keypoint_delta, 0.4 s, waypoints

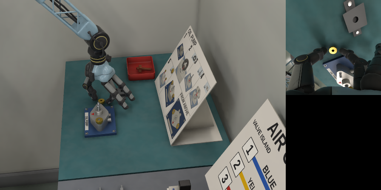R -201 1064 1465, -1 100 0, 91 1 -40, 38, tips 0 -32 176, 30 124 157, 0 30 178, -30 124 157. Camera 1091, -2 58 81, 100 3 0

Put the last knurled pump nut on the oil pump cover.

R500504500504500498496499502t500503500i500499500m500497500r500500501
